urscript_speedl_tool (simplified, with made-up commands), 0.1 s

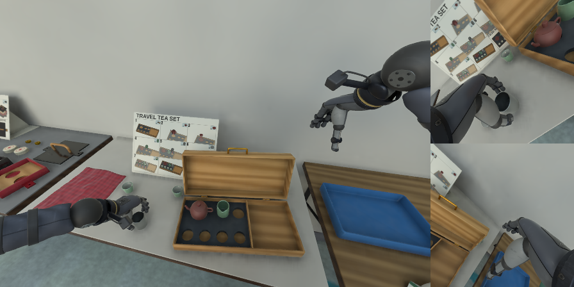R 310 247 387, 0 100 0, 5 0 100, 96, tips 15 -12 123, 21 106 124, 4 106 125, -13 107 122, -28 104 102. L -294 591 333, 0 100 0, -31 0 -95, 57, tips 15 -11 124, 24 -82 125, 6 -83 125, -10 -40 66, -21 -39 59. Base. Camera 636, 0 59 81, 100 0 0

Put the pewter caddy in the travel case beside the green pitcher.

right: speedl(in_tool([0.000, 0.000, 0.000, 0.00, 0.00, 0.00]), a=5)
right: rq_move(0)
right: set_thumb([0.000, 0.000, 0.000])
right: set_index([0.000, 0.000, 0.000])
right: set_middle([0.000, 0.000, 0.000])
right: set_ring([0.000, 0.000, 0.000])
right: set_little([0.000, 0.000, 0.000])
left: speedl(in_tool([0.000, 0.000, 0.000, 0.00, 0.00, 0.00]), a=5)
left: rq_move(127)
left: set_thumb([-0.001, -0.025, 0.000])
left: set_index([0.000, 0.026, 0.000])
left: set_middle([0.000, 0.026, 0.000])
left: set_ring([0.000, 0.000, 0.000])
left: set_little([0.000, 0.000, 0.000])
set_base([0.000, 0.000, 0.00])
